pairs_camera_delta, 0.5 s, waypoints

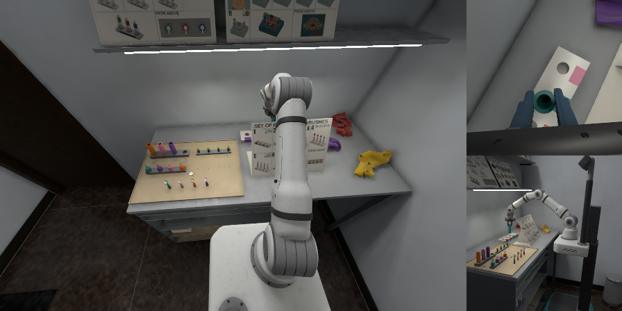R 255 -232 966, 35 37 86, 60 61 -51, 27. Base. Camera 759, 0 -63 -77

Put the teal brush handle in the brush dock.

position x=-2 y=+28 z=+28 rotation rx=+0.0 ry=-0.1 rz=-0.1 grip=-27 | base forward=+0 left=+0 turn_left=+0.0
